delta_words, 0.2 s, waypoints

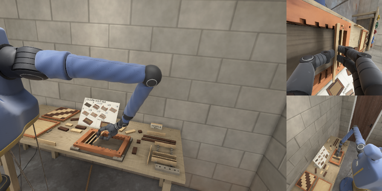R -306 704 980, -76 64 9, -63 -76 14, 1, tips 0 -8 175, 15 15 178, -15 16 178. Base. Camera 790, 3 29 96, 100 -9 0

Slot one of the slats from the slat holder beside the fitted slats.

R left 4 down 4 away 1 tipaway 1 cw 1 tipleft 1 close 1t500513493i500487494m500487495 B500500500
